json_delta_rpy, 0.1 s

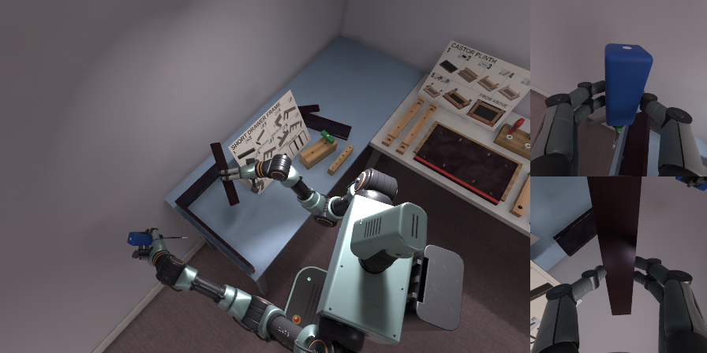R 584 -207 289, 87 15 -48, 24 71 66, 35, tips 0 -25 145, 12 27 146, -12 27 147. L 774 123 223, 82 -29 -49, -1 -87 49, 35, tips 0 29 146, 12 -23 144, -12 -23 144. Base. Camera 205 235 1253, 22 -44 -87, -93 -37 -4

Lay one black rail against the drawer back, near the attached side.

{"right": {"position": {"x": 0.2, "y": -0.2, "z": -5.2}, "grip": 0.16}, "left": {"position": {"x": 0.1, "y": 0.0, "z": -4.9}, "grip": 0.16}}
